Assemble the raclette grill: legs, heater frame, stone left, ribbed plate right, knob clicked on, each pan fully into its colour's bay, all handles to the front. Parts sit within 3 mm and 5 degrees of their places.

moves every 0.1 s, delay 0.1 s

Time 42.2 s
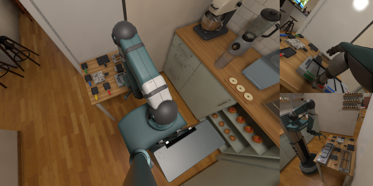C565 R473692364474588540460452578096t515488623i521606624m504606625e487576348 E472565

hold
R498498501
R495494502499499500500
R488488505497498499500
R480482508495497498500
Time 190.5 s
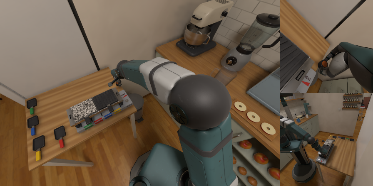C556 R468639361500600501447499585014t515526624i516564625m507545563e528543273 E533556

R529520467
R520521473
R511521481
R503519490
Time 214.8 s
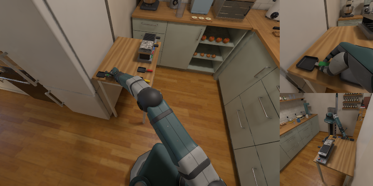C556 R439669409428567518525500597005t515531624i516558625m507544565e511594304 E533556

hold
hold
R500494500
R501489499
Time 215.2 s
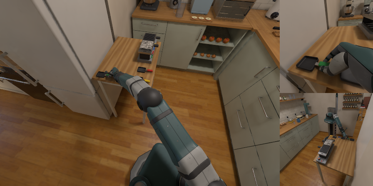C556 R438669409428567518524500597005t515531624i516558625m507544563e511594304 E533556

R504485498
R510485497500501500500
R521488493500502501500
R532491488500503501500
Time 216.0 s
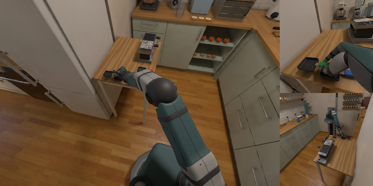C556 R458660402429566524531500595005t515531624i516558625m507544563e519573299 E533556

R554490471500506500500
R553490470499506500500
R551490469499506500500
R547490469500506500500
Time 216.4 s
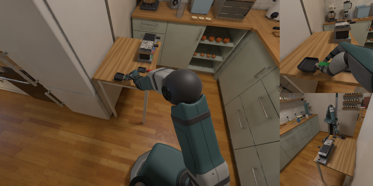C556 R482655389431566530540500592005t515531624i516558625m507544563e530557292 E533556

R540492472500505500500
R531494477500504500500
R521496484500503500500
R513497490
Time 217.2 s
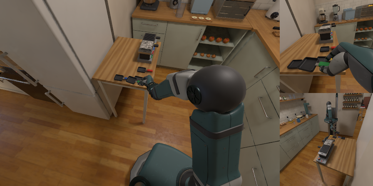C556 R502651375434566536548500588005t515531624i516558625m507544563e539546282 E533556

hold
B506500495
B517500487
B530499477
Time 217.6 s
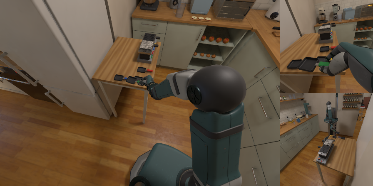C556 R502651375434566536548500588005t515531624i516558625m507544563e539546283 E533556

R502501502 B541499468
B550498462
R501500500 B557498457
B562497453
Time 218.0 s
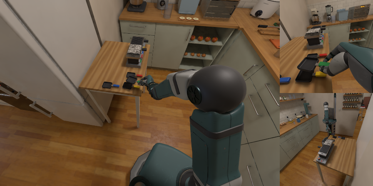C556 R503651375434566536548500588005t515531624i516558625m507544563e539546283 E533556

B565497451
Rt503519494m500501500 B565497451
B561497455
B556498457
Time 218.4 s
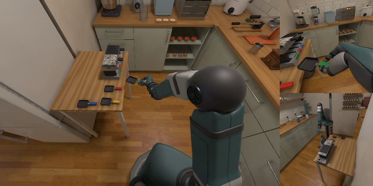C556 R502651375434566536548500588005t515531624i516558625m507544563e538546282 E533556

B549498464
B540499470
B529499478
B517499487
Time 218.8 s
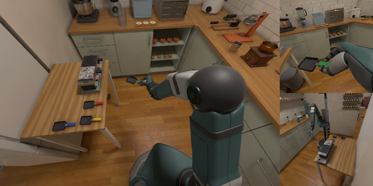C556 R502651375434566536548500588005t516531624i516559625m507545563e538546282 E533556

R498498498 B508500498
B510500513
B521500529
B535501545
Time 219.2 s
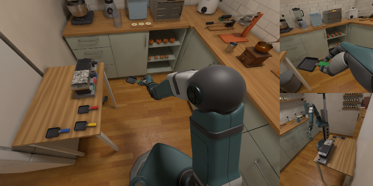C556 R502651375434566536548500588005t516531624i516559625m507545563e539546283 E533556

R501502502 B545502559
B552503567
B555503570
R500500500 B555503569
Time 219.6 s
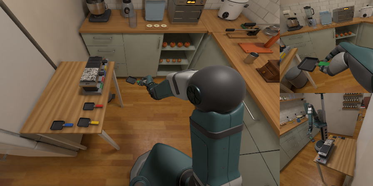C556 R502651375434566536548500588005t516531624i516559625m507545563e539546282 E533556

B550503565
B543503557
B533502543
R500499499 B521501526
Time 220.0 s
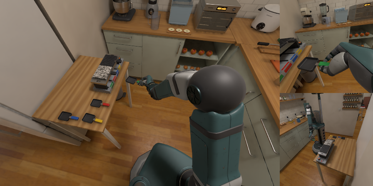C556 R502651374434566536548500588005t516531624i516559625m507545563e538546282 E533556

R501499500
hold
hold
R501500500
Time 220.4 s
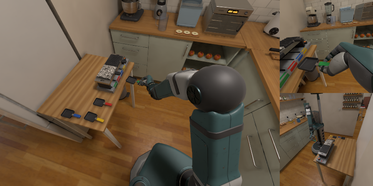C556 R502651375434566536548500588005t516531624i516559625m507545563e539546282 E533556

hold
hold
hold
R496500499
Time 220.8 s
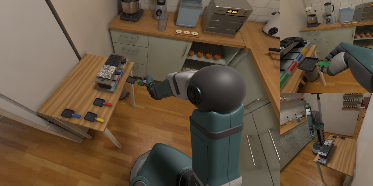C556 R502651375434566536548500588005t516531624i516559625m507545563e539546282 E533556

R491501498500498501500
R481502497501497501500
R473503495502495502500
R466504495502494502500
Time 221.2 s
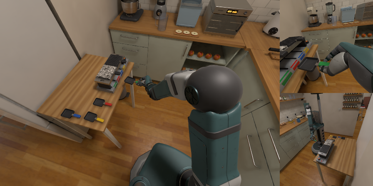C556 R498652374433565535546500589005t516531624i516559625m507545563e537547283 E533556

R461504496501493502500
R462505499501494501500
R466506503501494500500
R470506506501495500500
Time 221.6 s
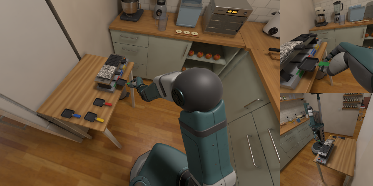C556 R483654373429563530538499592005t516531624i516559625m507545563e531550285 E533556

R472505508501496500500
R479504506501497500500
R486503503501498500500
R494501501500499500500
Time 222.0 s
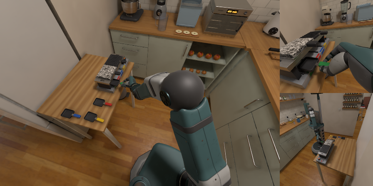C556 R471656376427563526532498595005t516531624i516559625m507545563e525555288 E533556

hold
R500499500
hold
hold
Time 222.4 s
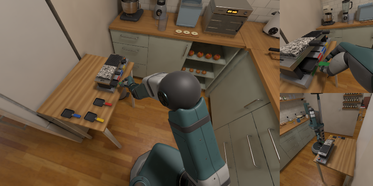C556 R469657376427563526531498595005t516531624i516559625m507545563e524556288 E533556

hold
R501500500
hold
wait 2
R495500502
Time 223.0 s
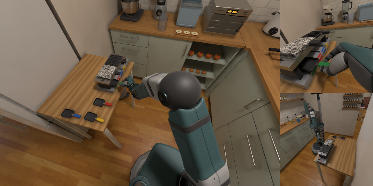C556 R469657376427563526531497595005t516531624i516559625m507545563e525556288 E533556

R490501505500499501500
R485502506499499501500
R482502507499498501500
R481503506
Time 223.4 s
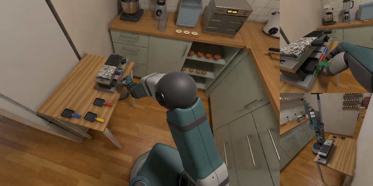C556 R466657378426563525530498595005t516531624i516559625m507545563e523558289 E533556

R483503506499499501500
R489505504
R494505502
R497504500
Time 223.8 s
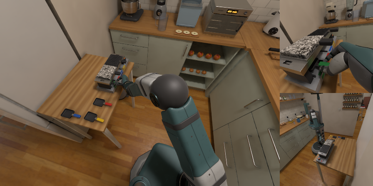C556 R459659381425562522529500596005t516531624i516559625m507545563e520561291 E533556

R499502498500500500500
R499501498
R499501499
R500501500
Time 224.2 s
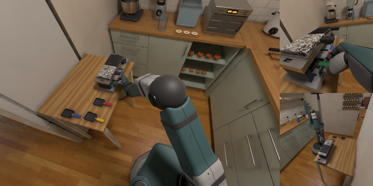C556 R458660380425562522528500596005t516531624i516559625m507545563e519562291 E533556

R501501501
hold
R500500500
hold
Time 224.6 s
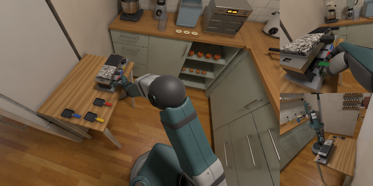C556 R458661381425562522528500596005t516531624i516559625m507545563e519563292 E533556

hold
R500500500t502515495i502487495
Rt501505499i501495499
Rt500499500i500501500
Rt500497500i500503500
Rt500495500i499505500
Rt500493500i499509500m500498503
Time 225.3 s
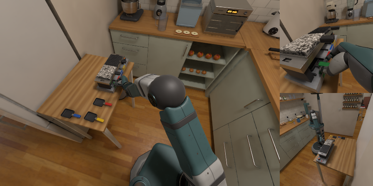C556 R458661381425562522528500596009t515529624i516561626m507545563e519563292 E533556

Rt500496500m500498505
Ri500504500m500499507
Rm500500504
hold
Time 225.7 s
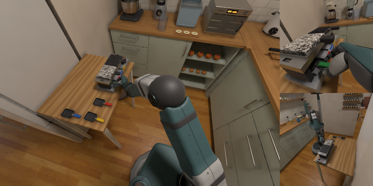C556 R458661381425562522528500596017t515524624i515569626m507543568e519563292 E533556

Rm499500502
Rt500501500
R501499500m500500502
Rm500500502
R502499499m500500502
Rm500500502
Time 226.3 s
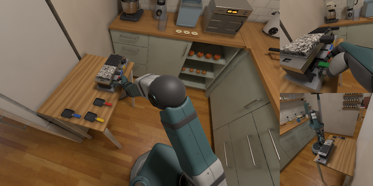C556 R458661381425562522528500596016t515525624i515569626m506543572e519563292 E533556

Rm500501502
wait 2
R504499499
R509498497500501500500
R517497495500502500500
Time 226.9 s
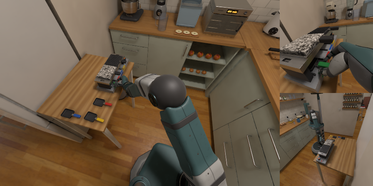C556 R459660380425562522529500596016t515525624i515569626m506544574e520562292 E533556

R523495492500503500500t500498500i500501499
R524490486
R521487481500502500500i500501500
R517485478
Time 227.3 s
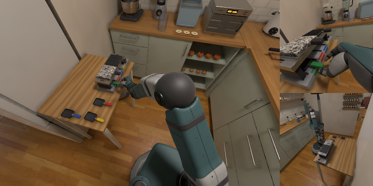C556 R467658377426562525532500595018t515524624i515570625m506544574e523557289 E533556

R514485479
R510488484
R505492490
R502497495
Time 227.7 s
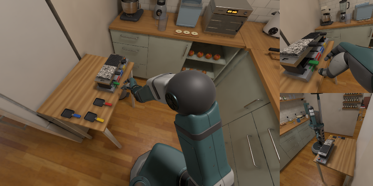C556 R474652368426562526533500594019t515523624i515570625m506544574e528549282 E533556

hold
hold
hold
B496500500
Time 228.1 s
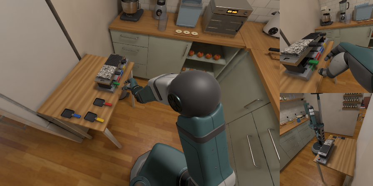C556 R474651367426562526533500594019t515523624i515570625m506544574e528548281 E533556

B485500499
B469500500
B456499504
B447499506
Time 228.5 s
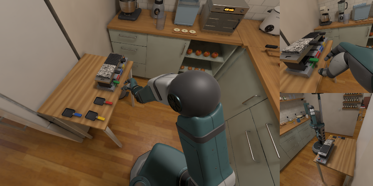C556 R474651367426562525533500595019t515523624i515570625m506544574e529548283 E533556

R500499500 B445499503
B449499502
B458499502
B471498502
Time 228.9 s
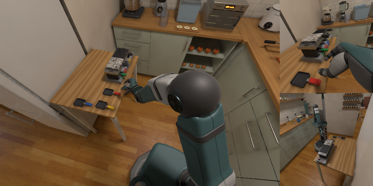C556 R474651367426562526533500594019t515523624i515570625m506544574e530548284 E533556

B487498503
hold
hold
hold
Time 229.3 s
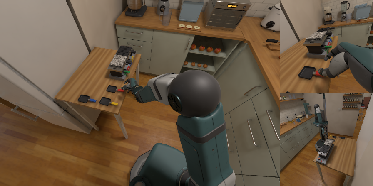C556 R474651367426562526533500594019t515523624i515570625m506544574e528548281 E533556

hold
hold
hold
hold
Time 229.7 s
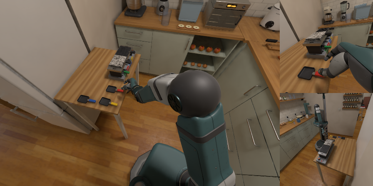C556 R474651367426562526533500594019t515523624i515570625m506544574e528548281 E533556

hold
R497502501500499499500 B500500500
R492504503500498499500
R484509505499497498500
R479514506498496496500
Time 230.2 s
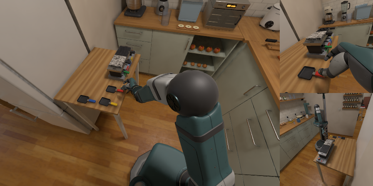C556 R472652368426563525532500595019t515523624i515570625m506544574e527549282 E533556

R481520505499496496500
R487523503500497498500
R494519501
R498512500
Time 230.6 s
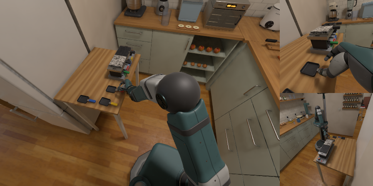C556 R465660370428567520526500596019t515523624i515570625m506544574e522555287 E533556

R500506499
hold
hold
hold
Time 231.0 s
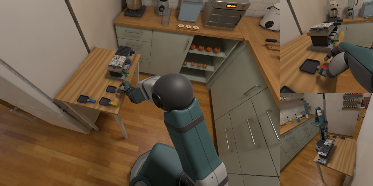C556 R464663370428567520526500597019t515523624i515570625m506544574e521558288 E533556

R501505501500500499500
R501510501
R500513501
R500511500
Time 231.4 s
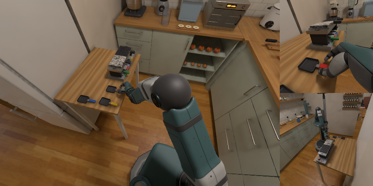C556 R465666370429567519526500597019t515523624i515570625m506544574e521559289 E533556

R500507500
hold
hold
Rt500505500i500495500
hold
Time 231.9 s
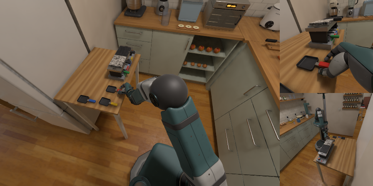C556 R464669370429567519526500597019t515523624i515570625m506544574e520561291 E533556

Ri500494500
Rt500504500i500494500
Ri500494500
Rt500503500i501494500
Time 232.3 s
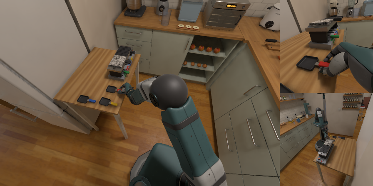C556 R465669370429567519526500597011t515528624i515564626m506544574e520561291 E533556

Rt500503500i501494500
Rt500502500i501496499
Rt500510497i501490496m500500498
Rt501517494i502484493m500500497
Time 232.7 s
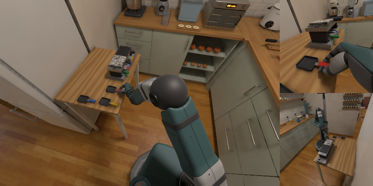C556 R465669370429567519526500597007t515529625i516559626m506544574e520561291 E533556

Rt502520493i503482492m500500497
Ri503481493m500500497
Rm500500497
Rm500500497
Rm500500497
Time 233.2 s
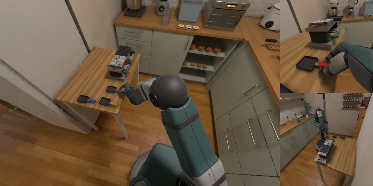C556 R465669370429567519526500597005t515531624i516558625m506544570e520561291 E533556

R501499500
R500494500m500500497
R500488500
R503483500
R509479502500501500500m500500497
